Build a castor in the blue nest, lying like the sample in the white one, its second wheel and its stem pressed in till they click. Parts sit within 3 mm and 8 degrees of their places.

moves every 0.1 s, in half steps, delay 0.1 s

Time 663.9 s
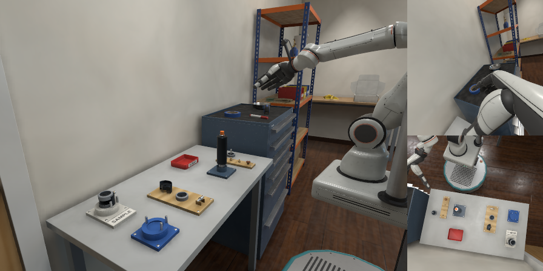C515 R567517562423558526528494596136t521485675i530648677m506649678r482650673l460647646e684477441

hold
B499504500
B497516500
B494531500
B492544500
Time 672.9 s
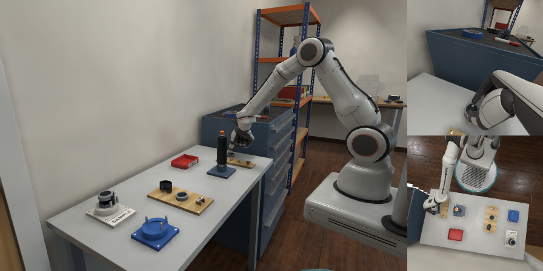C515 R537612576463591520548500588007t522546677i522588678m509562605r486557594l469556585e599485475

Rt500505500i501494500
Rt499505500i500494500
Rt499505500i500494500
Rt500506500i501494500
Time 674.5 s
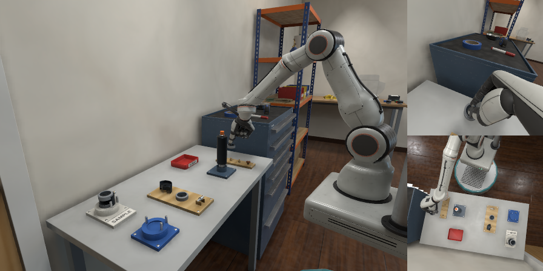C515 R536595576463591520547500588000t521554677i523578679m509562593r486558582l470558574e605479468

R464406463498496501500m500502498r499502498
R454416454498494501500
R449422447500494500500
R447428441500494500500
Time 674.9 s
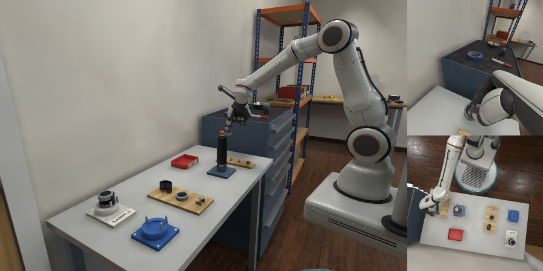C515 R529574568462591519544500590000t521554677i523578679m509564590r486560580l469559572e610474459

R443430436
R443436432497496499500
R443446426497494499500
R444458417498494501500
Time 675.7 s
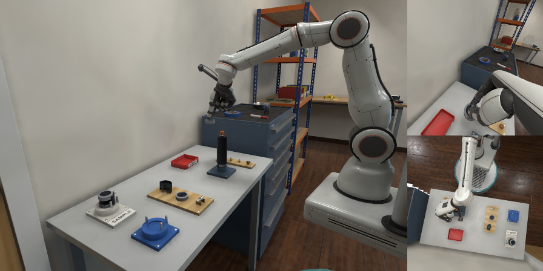C515 R505552536462591517539500592000t521554677i523578679m509564590r486560580l469559572e611471447

R460504398498494501500
R462510399498494501500
R466514402498494501500
R465518400
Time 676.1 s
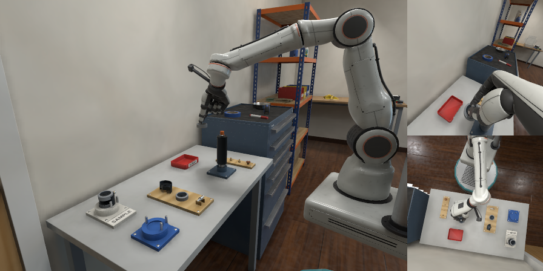C515 R495553514461591516536499593000t521554677i523578679m509564590r486560580l469559572e609471442

R468520401497496499500
R470524400497494499500
R472524401498494501500
R472526401498494501500
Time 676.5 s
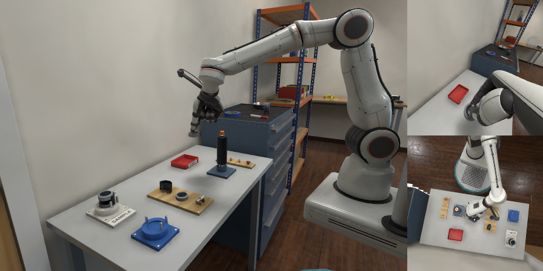C515 R487557492461591514533499595000t521554677i523578679m509564590r486560580l469559572e605472438

R472528401
R472530401498496501500
R474532401498494501500
R474530401498494501500
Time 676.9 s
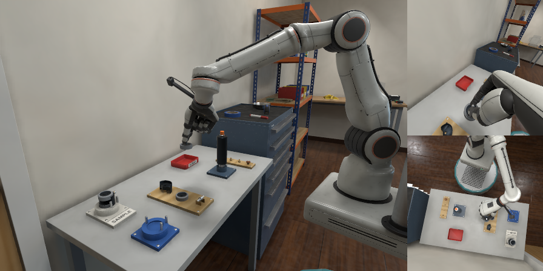C515 R480563470460591513530499595000t521554677i523578679m509564590r486560580l469559572e599475433

R473528403498494501500
R474530405
R475530403497494499500
R473530403
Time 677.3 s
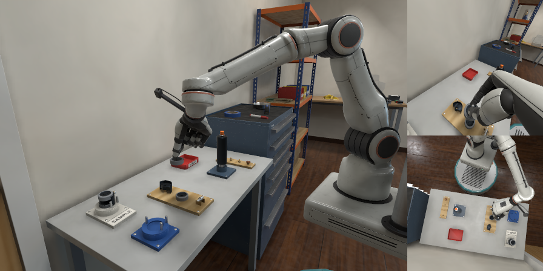C515 R473570448459591512527500596000t521554677i523578679m509564590r486560580l469559572e591479426

R473530403498494501500
R472530401
R474530405500494500500
R477530414
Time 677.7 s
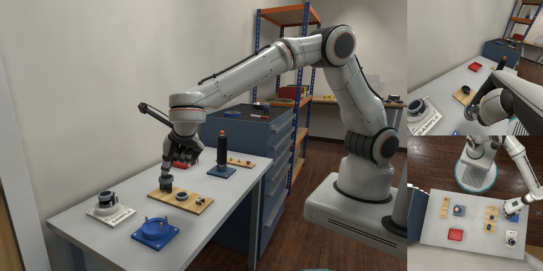C515 R467578425459591510524500597000t521554677i523578679m509564590r486560580l469559572e582487417

R480532426498496501500
R485532446
R491530465498496501500
R495524483
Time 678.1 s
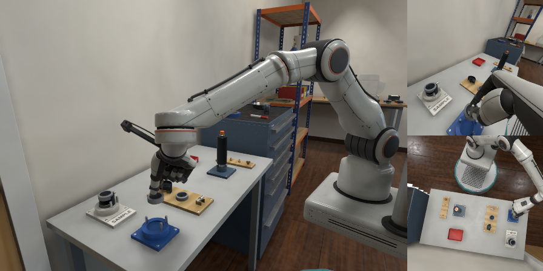C515 R462585409460591510522499598000t521554677i523578679m509564590r486560580l469559572e575495409

R500514496
R502506499
R503500501
hold
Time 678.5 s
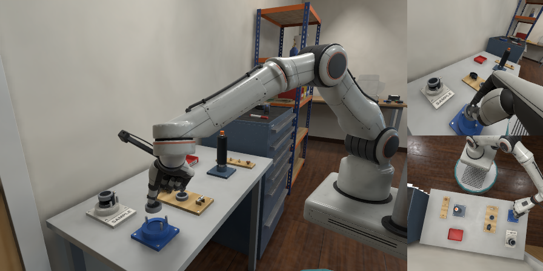C515 R461589406459591509521500598000t521554677i523578679m509564590r486560580l469559572e574497407

hold
hold
R503502501
R502508499
R503516497501498502500
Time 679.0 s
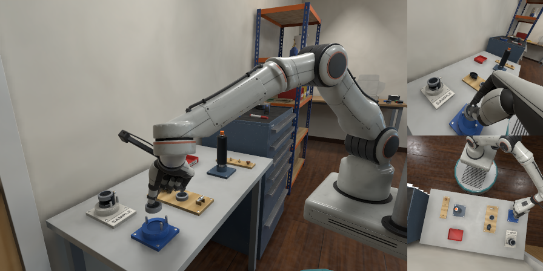C515 R461589407459591509521500598000t521554677i523578679m509564590r486560580l469559572e574497407

R505520496
R506514498
R502508499
hold
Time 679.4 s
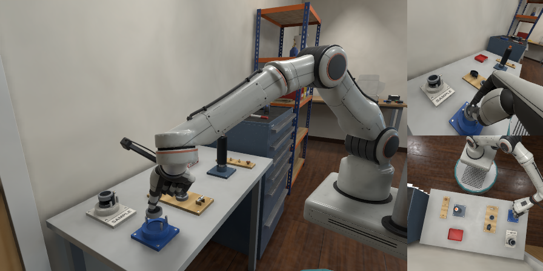C515 R461594406459591509520500598000t521554677i523578679m509564590r486560580l469559572e574498407

hold
hold
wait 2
R503500501
R504502500499500503500
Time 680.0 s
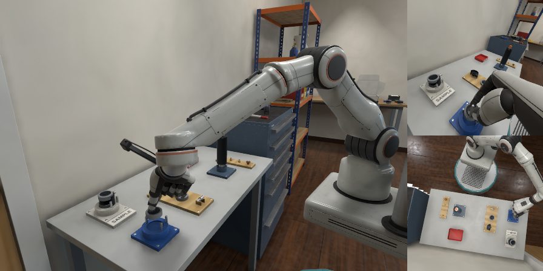C515 R461594406459591509520500598000t521554677i523578679m509564590r486560580l469559572e573498406

R504504500
R503506501
R503510501
R503510501
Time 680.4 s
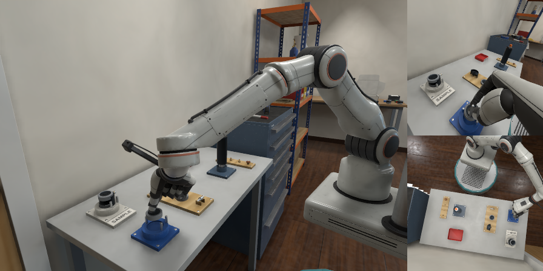C515 R461595406458590508520500598000t521554677i523578679m509564590r486560580l469559572e573498406

R503508501
R502508499
R503508501
R503508501
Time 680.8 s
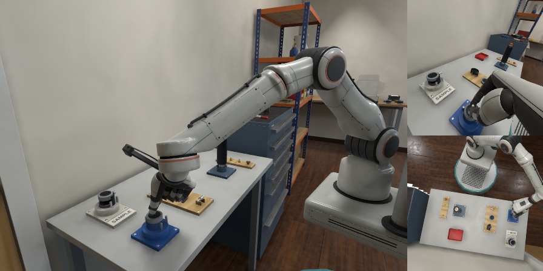C515 R461598406458590508520500598000t521554677i523578679m509564590r486560580l469559572e573499406

R503508501
R503510501
R503510501t503510497m500500499r500501499
R500510500
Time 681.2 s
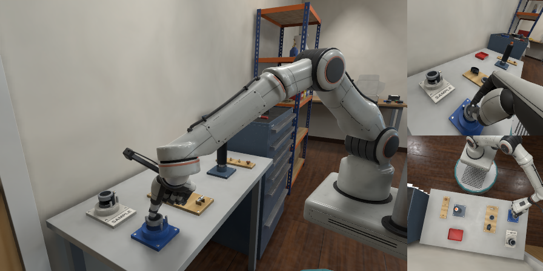C515 R462600406458590508520500598000t521554677i523578679m509564590r486560580l469559572e572500406

R500508500
R503508501
R503506501
R503506501
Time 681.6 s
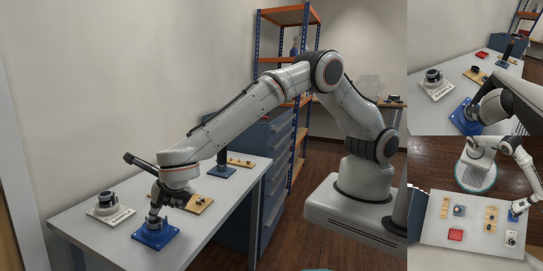C515 R461603406458590508520500598000t522554677i523578679m509564589r486561579l469559572e571501406

R503504501
hold
hold
hold
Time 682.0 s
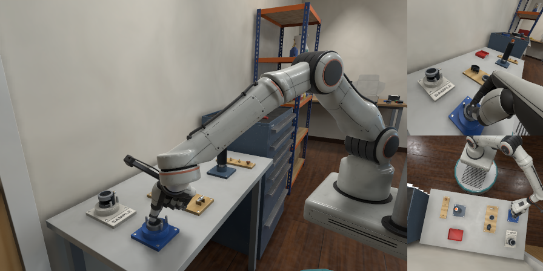C515 R462604406458590508520500598000t522554677i523578679m509564589r486561579l469559572e571501405

hold
Rt501507498i501492497
R502496499t500502499i500497499
Rt500499500i500501500
R503496501t500499500i500502500
Rt501499500i500502500
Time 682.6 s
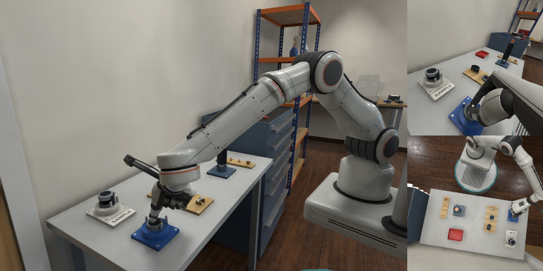C515 R461604406458590508520500598000t521552677i523579679m509564589r486561579l469559572e571501405

Rt501498500i500502500
Rt500495500i499506500m500499502r500499502l500499502
R502494499t499490500i498511500m500500503r500496504
R502482499t499486500i498515500m500498509r500498508l501497507
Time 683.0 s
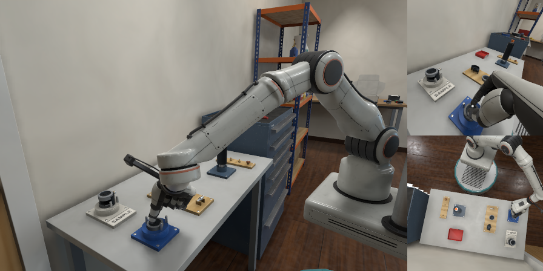C515 R462604406458590508520500598002t522550677i523582678m509564589r486560580l469559573e571501405

R502468506500502500500t500484500i499516500m500499506r500499506l501498504
R506456526498506501500t500485500i500515500m499499509r500500504l502497505
R509454550498510501500m499499508r500500503l501498504
R514472578496514501500m500498505r500500503
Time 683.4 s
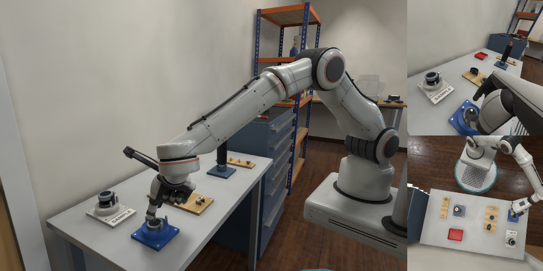C515 R462598408458590509521501598029t521531677i521601678m509562598r486557587l470556579e573498407

R516496597496516501500m500500503r500500503l500500502
R519508602498518501500r500500503l500501502
R518508600498518501500r500500503
R519508602497518503500l500501502
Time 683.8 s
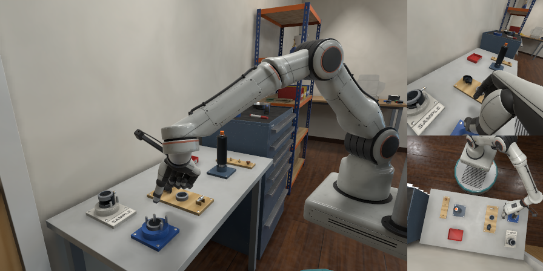C515 R465595427458590511533504594036t521527677i522606678m509561605r486557592l470555583e575493415

R518508600497518503500m500500501
R518508596498516501500
R516508584500514500500
R514506568501512502500
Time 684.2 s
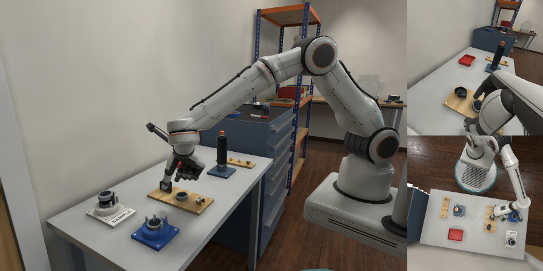C515 R469598450458590514544507589036t521527677i522606678m509561605r486557594l469556585e575491424

R511504556501510502500
R508502538500506500500
R506500521500504500500
R504498509
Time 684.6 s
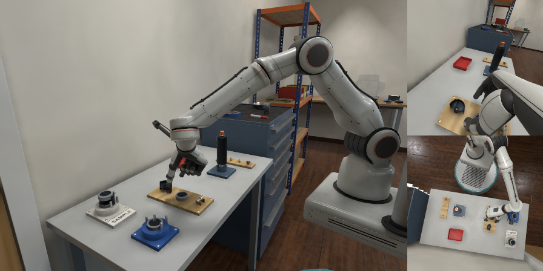C515 R471599462459590516550508586036t521527677i522606678m509561605r486557594l469556585e575490429

hold
hold
hold
R491502506
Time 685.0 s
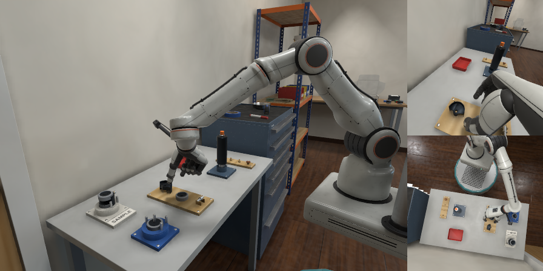C515 R471599463459590517551508586036t521527677i522606678m509561605r486557594l469556585e575491429

R477506513
R464514518
R457518521
R460526520
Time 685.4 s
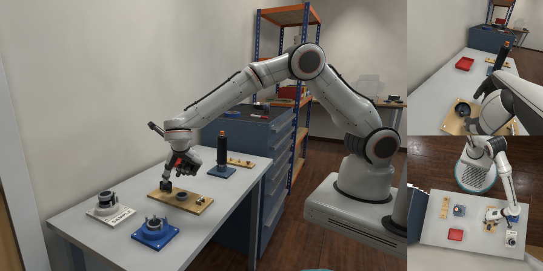C515 R465602466459590517551507586036t521527677i522606678m509561605r486557594l469556585e571494430

R474530515
R488530507
R496526501
R502518499
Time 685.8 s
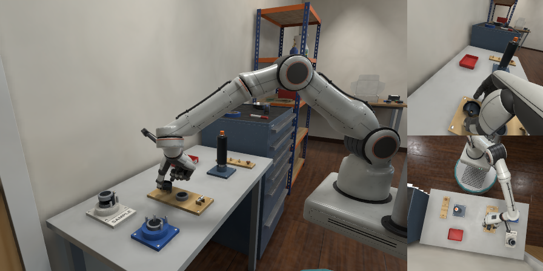C515 R459609469459590517551507586036t521527677i522606678m509561605r486557594l469556585e564502431

R504510500
R503502501
hold
hold
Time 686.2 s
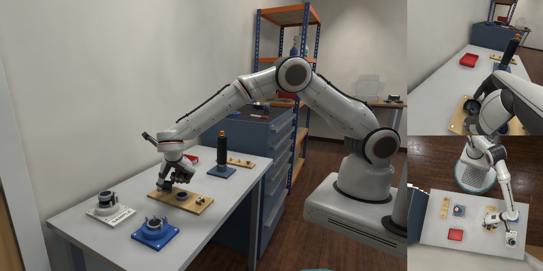C515 R459611469459589517551508586036t521527677i522606678m509561605r486557594l469556585e564503431

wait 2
Rt500504500i500496500
Rt500506500i500494500
Rt500506500i500494500
Rt500505500i499494500
Rt500505500i499493500
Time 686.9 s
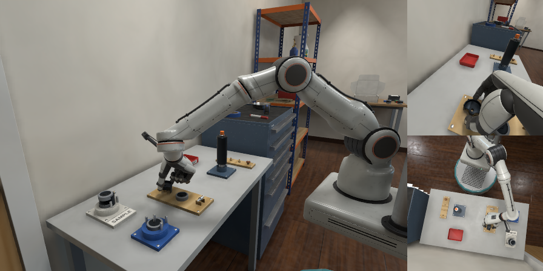C515 R459611469459590517551508586028t521532677i522601679m509561605r486557594l469556585e564503431

Rt500505500i500493500
Rt500505500i500492500
Rt500501499i500497499
Rt501507498i501491497m500500499r500500499l501500499
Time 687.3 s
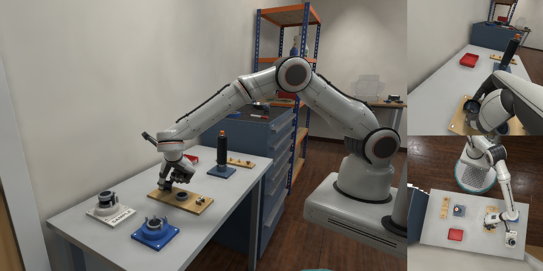C515 R459611469459590517551508586020t521537677i521595679m509561605r486557594l469556585e564503431

Rt501515496i502484495m500500495r500500496l501500496
Rt502522494i503480494
R502488499t502521495m500500495r500500496l501501496
R504478499m500500495r500500496l501501496
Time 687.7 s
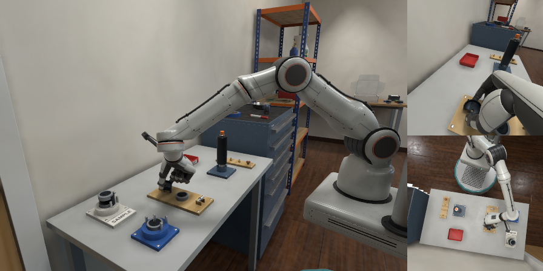C515 R459611469459590517551508586018t521538676i522592678m509562601r486557590l470556581e564503431

R504462499r500500496
R502448495m500500496r499501496l500501497
R503434481502500499500m500500496r499501496l500501497
R504430462
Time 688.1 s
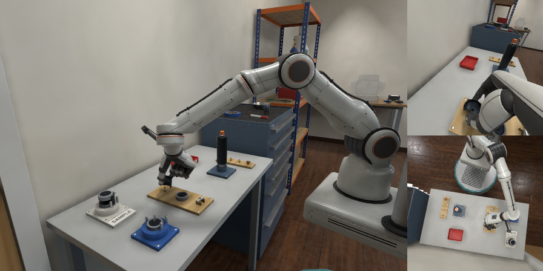C515 R459604469459589517551508586018t522538676i522592678m509562596r486557585l470557577e566500431

R505444436504500499500m500500496r500501496l500501497
R506462416503500497500
R507482403m500501497r500502498l500501498
R508494400502500499500
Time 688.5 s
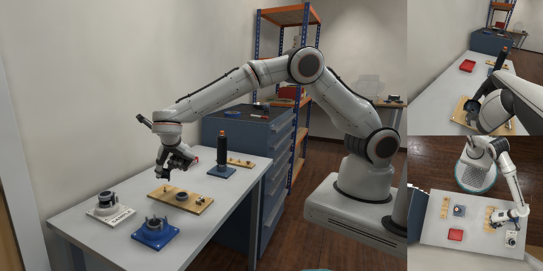C515 R460592456460590518551505586018t522538676i522592678m509562591r486558581l469558573e569497426

R509500402504500499500m500502498r499502499
R507498398
R506498401501500497500
R507500403
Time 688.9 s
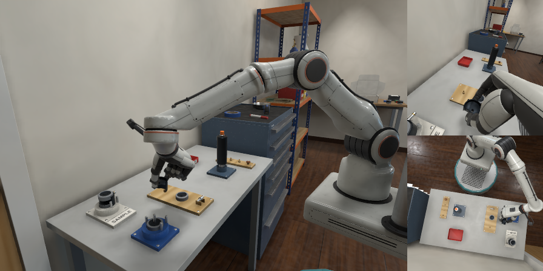C515 R461591434460590520551503586019t522538676i522592678m509564589r485560580l469559572e568500416

R507504414501498497500
R507508420
R505514440500500500500
R503518458500500500500
